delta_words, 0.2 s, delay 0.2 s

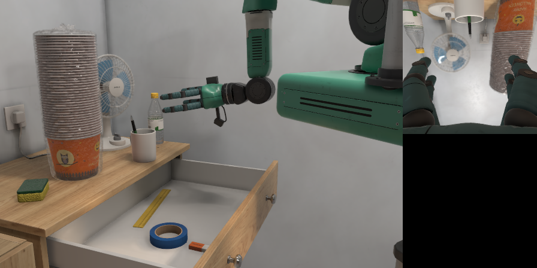R -74 167 1105, -93 15 34, -34 0 -94, 126, tips 19 -74 147, 18 74 147, -18 74 147, -18 -74 147. Camera 496, 0 24 97, 100 0 0

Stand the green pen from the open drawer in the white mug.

done
